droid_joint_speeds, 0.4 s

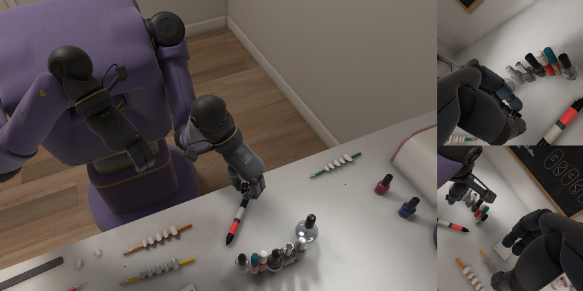R joints 103 -6 -51 90 43 -109 51, 564 79 997, 6 2 -100, 94 33 6, 36, tips 17 14 106, 26 66 106, 7 66 106. L joints 67 -6 2 102 -29 -116 14, 648 277 874, 0 0 -100, -83 -55 0, 8, tips 18 -25 105, 26 -49 107, 7 -49 107. Torso joints 147. Camera 983 118 1474, -61 19 -77, 37 93 -6

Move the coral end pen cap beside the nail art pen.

[0.00, 0.00, 0.00, 0.00, 0.00, 0.00, 0.00, 0.56, 0.000, 0.000, 0.000, 0.000, 0.000, 0.000, 0.000, 0.000, 0.000, -0.34, -0.09, -0.22, 0.28, 0.15, 0.03, 0.00, 1.00, -0.003, 0.000, 0.000, 0.000, 0.000, 0.000, 0.000, 0.000, 0.000, 0.000]
